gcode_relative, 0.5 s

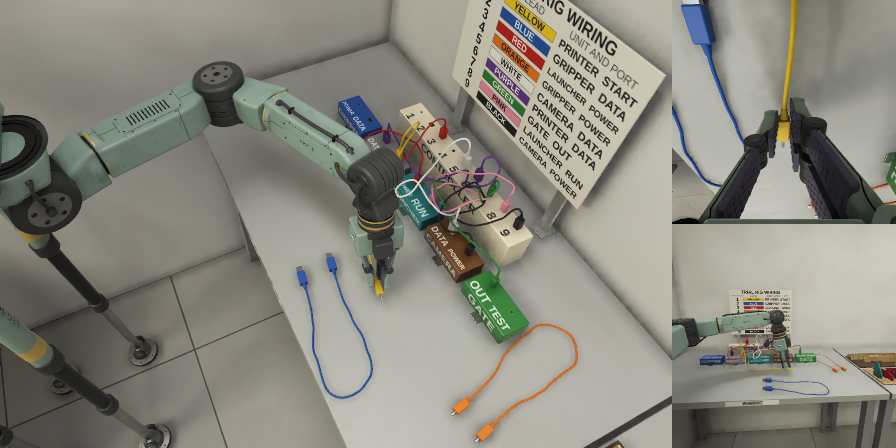R 749 -238 50, -1 -21 -98, 100 -8 1, 11. Base. Camera 523 -655 896, 19 54 -82, 94 -33 0

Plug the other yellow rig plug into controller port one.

G91 G1 X-0.4 Y0.0 Z12.7 A0.0 B0.0 C0.0 S0.0
